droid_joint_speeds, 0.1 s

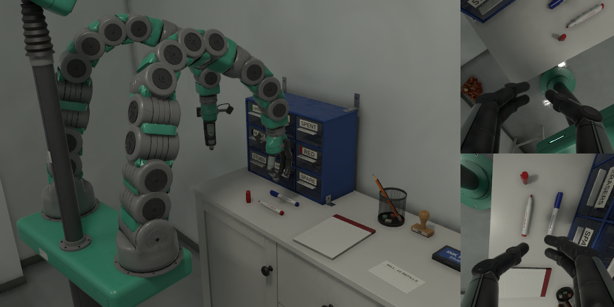R joints 13 6 -14 27 34 18 -32, 565 -242 133, 12 0 -99, 98 14 12, 24, tips 0 -22 144, 12 19 146, -12 19 146. L joints -25 5 0 24 0 23 75, 498 11 200, 0 0 -100, -63 -78 0, 23, tips 0 21 144, 12 -20 145, -12 -20 145. Camera -593 -1223 820, 64 67 -37, 71 -70 -5

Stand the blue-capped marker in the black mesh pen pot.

[-0.23, 0.04, -0.15, -0.02, 0.29, -0.02, 0.63, 0.76, 0.000, 0.000, 0.000, 0.000, 0.000, 0.000, 0.000, 0.000, 0.000, -0.01, 0.01, -0.01, 0.01, -0.01, -0.02, -0.02, 0.72, 0.000, 0.000, 0.000, 0.000, 0.000, 0.000, 0.000, 0.000, 0.000]
